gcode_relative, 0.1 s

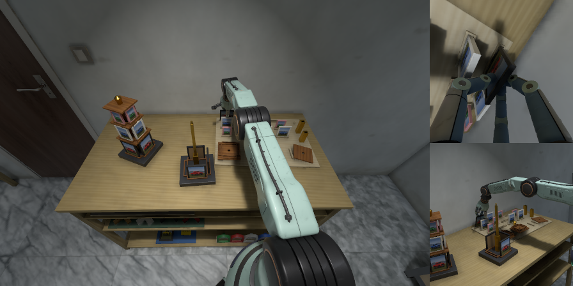R 721 -385 104, 36 -26 -90, 73 -52 45, 4, tips 0 -18 146, 6 3 146, -5 2 146. Base. Head -34 47. Camera 35 166 764, 56 -38 -74, -56 -83 0

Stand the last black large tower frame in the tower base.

G91 G1 X-1.0 Y0.8 Z2.7 A0.3 B0.4 C0.0 S4.4
M100 (thumb) 0.0 1.2 -1.0
M100 (index) -1.1 -0.6 -1.1
M100 (middle) 1.1 -0.6 -1.1
